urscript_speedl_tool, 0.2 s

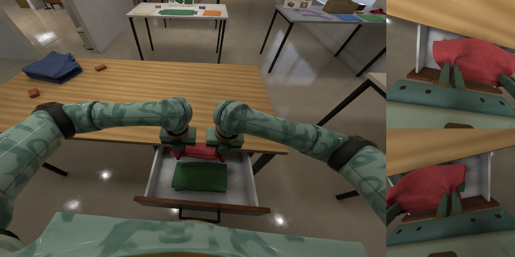R 99 467 249, 1 100 7, 100 -1 -7, 8. L -45 466 259, 1 100 7, 100 -1 -7, 8. Base. Camera 1421, 0 80 60, 100 0 0

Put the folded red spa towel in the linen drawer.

speedl(in_tool([-0.033, 0.013, 0.096, 0.00, 0.00, 0.00]), a=5) # right
rq_move(245) # right
speedl(in_tool([-0.030, 0.010, 0.097, 0.00, 0.00, 0.00]), a=5) # left
rq_move(245) # left
set_base([0.000, 0.000, 0.00])
